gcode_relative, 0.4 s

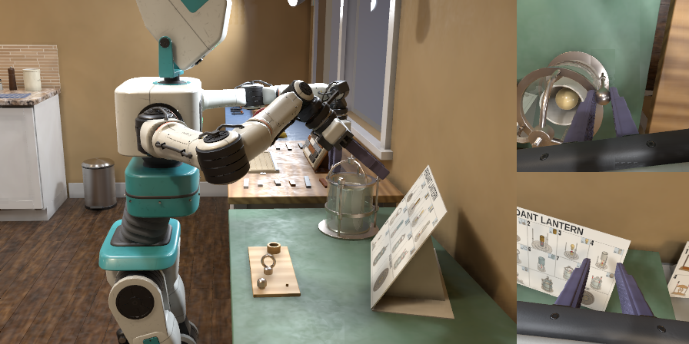R 562 -292 342, 76 -5 -64, -7 -100 0, 42. L 583 274 194, 0 0 -100, -19 98 0, 24. Base. Camera 182 -1510 682, 8 96 -27, 100 -8 1

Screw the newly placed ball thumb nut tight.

T2 G91 G1 X0.2 Y-0.1 Z-0.3 A0.0 B0.0 C-24.2 S38.8
